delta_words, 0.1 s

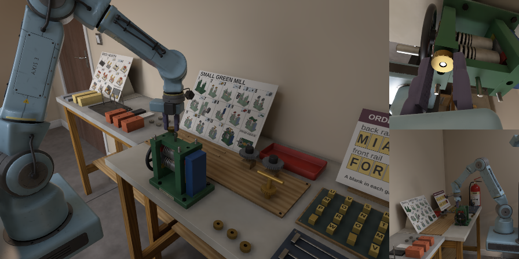R -67 336 738, -1 100 0, 95 1 -32, 25. Base. Camera 1369, 0 42 91, 100 1 0

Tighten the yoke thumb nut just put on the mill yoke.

R left 3 down 1 near 4 cw 27 tipleft 1 close 10 B500500500
